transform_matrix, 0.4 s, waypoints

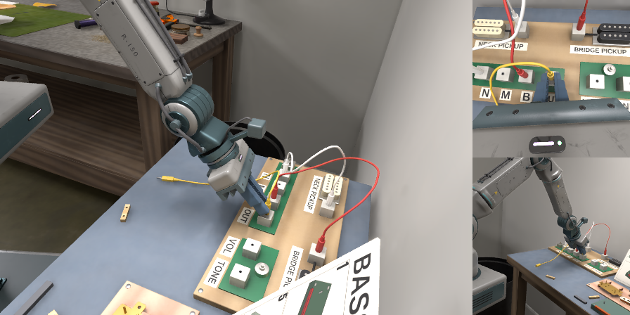R 726 -123 57, 63 -12 -77, -19 -98 0, 10. Camera 660 -571 474, 2 82 -57, 100 3 7
matrix: 0.754 -0.185 0.630 0.726 -0.142 -0.983 -0.119 -0.123 0.641 0.000 -0.768 0.057; gripper: 0.010

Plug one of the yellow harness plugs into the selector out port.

matrix: 0.757 -0.177 0.629 0.726 -0.137 -0.984 -0.113 -0.123 0.639 0.000 -0.769 0.058; gripper: 0.025
